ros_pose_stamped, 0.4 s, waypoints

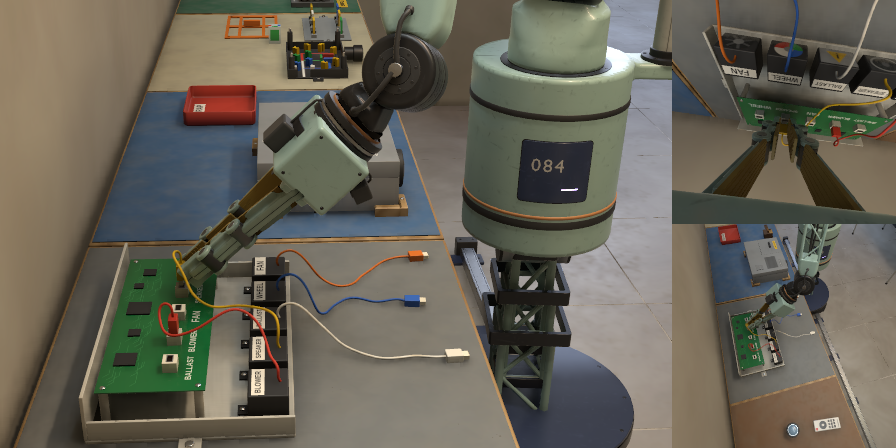R 706 -532 91, 7 -72 -69, 99 11 -1, 15. Base. Camera 1744 -326 648, -90 -4 -43, -4 100 1
pose: {position: {x: 0.7064, y: -0.5319, z: 0.0913}, orientation: {x: 0.615, y: 0.685, z: -0.263, w: 0.288}}
gripper: {position: 0.0145}
base: {forward: 0.0000, left: 0.0000, turn_left: 0.000}

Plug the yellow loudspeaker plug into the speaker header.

pose: {position: {x: 0.7054, y: -0.5317, z: 0.0835}, orientation: {x: 0.615, y: 0.685, z: -0.264, w: 0.288}}
gripper: {position: 0.0000}
base: {forward: -0.0001, left: 0.0000, turn_left: 0.000}
